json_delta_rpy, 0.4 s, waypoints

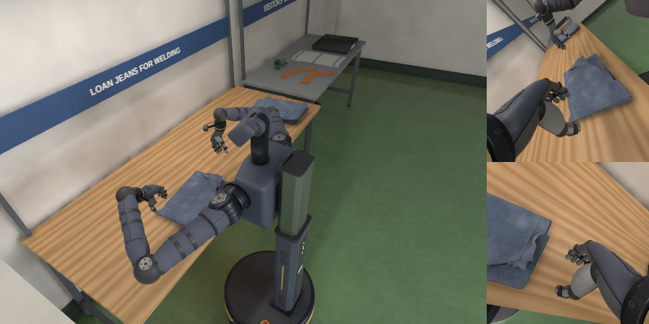R 421 -220 172, -46 9 -88, 87 -16 -47, 62, tips 15 9 124, 21 85 126, 4 85 125, -12 86 122, -27 88 109. L 423 251 193, 3 -17 -98, -17 97 -17, 62, tips 15 -8 125, 21 -85 125, 4 -85 125, -13 -86 121, -28 -88 110. Base. Camera -436 824 1184, 44 -64 -63, -84 -54 -4

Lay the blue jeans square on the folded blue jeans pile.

{"right": {"position": {"x": 2.4, "y": 16.9, "z": -5.3}, "rotation": {"roll": 2.4, "pitch": 6.5, "yaw": -26.9}, "thumb": {"thumb_x": 0.1, "thumb_y": -0.3, "thumb_z": 0.0}, "index": {"index_x": 0.0, "index_y": 0.2, "index_z": 0.0}, "middle": {"middle_x": 0.0, "middle_y": -0.2, "middle_z": -0.7}, "ring": {"ring_x": 0.0, "ring_y": -0.3, "ring_z": 0.0}, "little": {"little_x": 0.1, "little_y": 0.2, "little_z": 0.2}}, "left": {"position": {"x": -0.3, "y": -0.1, "z": 0.2}, "thumb": {"thumb_x": 0.1, "thumb_y": 0.3, "thumb_z": 0.0}, "middle": {"middle_x": -0.7, "middle_y": -0.3, "middle_z": 0.0}, "ring": {"ring_x": 0.0, "ring_y": 0.2, "ring_z": 0.0}}}
